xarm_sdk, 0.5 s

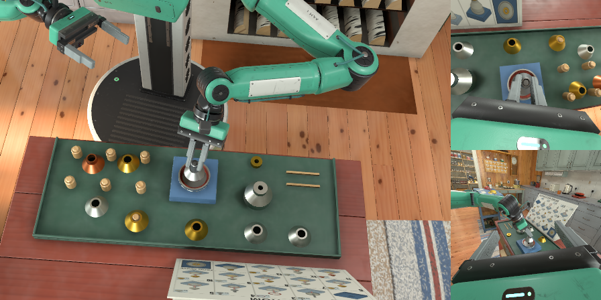R 408 39 317, 35 93 -7, 91 -32 25, 110. L 538 281 121, 57 -6 -82, -10 -99 0, 18. Base. Camera 1094 403 1233, -48 -5 -88, -22 97 7
right.set_servo_cartesian([408.1, 38.9, 317.0, 106.0, -74.8, 143.9])
right.set_gripper_position(850)
left.set_servo_cartesian([537.6, 280.8, 120.6, 179.7, -34.9, -5.9])
left.set_gripper_position(138)
base.move(0.0, 0.0, 0.0)

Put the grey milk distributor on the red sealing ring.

right.set_servo_cartesian([408.2, 38.7, 317.0, 106.1, -74.9, 143.8])
left.set_servo_cartesian([537.0, 280.8, 94.0, 179.7, -35.0, -5.8])
left.set_gripper_position(0)
base.move(-0.2, 0.0, 0.0)
